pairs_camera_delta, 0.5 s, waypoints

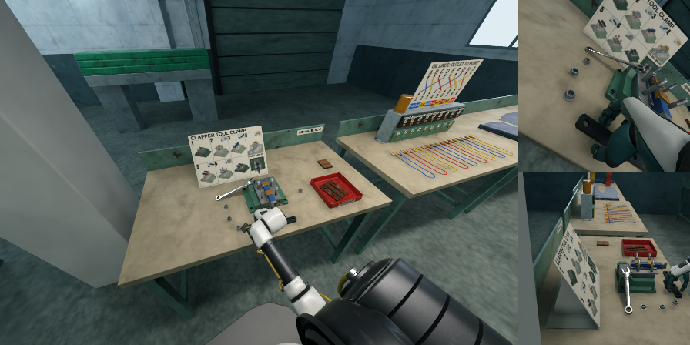R 8 252 791, 0 77 64, -30 -61 73, 42, tips 15 19 124, 23 75 125, 6 76 125, -10 40 66, -22 39 60. Base. Camera 1568, 0 -76 -65

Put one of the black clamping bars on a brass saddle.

position x=+0 y=+0 z=+0 grip=-13 thumb thumb_x=+0 thumb_y=+6 thumb_z=+0 index index_x=+0 index_y=-7 index_z=+0 middle middle_x=+0 middle_y=-9 middle_z=+0 ring ring_x=+0 ring_y=+0 ring_z=+0 little little_x=+1 little_y=+0 little_z=-1 | base forward=+0 left=+0 turn_left=+0.0
